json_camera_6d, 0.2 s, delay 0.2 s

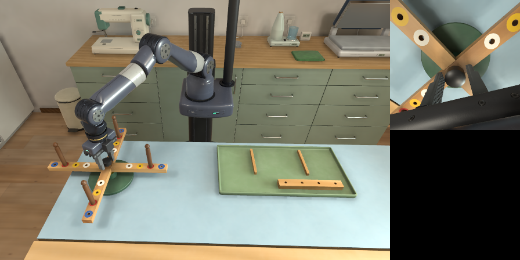R -324 117 917, 0 77 64, 45 -57 69, 41. Base. Camera 766, -1 -77 -64
{"arm": {"position": [-0.324, 0.117, 0.917], "rotation": [-0.891, -0.290, 0.350, 0.454, -0.565, 0.688], "gripper": 0.041}, "base": [0.000, 0.000, 0.000]}

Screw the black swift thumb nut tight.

{"arm": {"position": [-0.324, 0.117, 0.917], "rotation": [-0.925, 0.240, -0.295, -0.381, -0.592, 0.711], "gripper": 0.041}, "base": [0.000, 0.000, 0.000]}
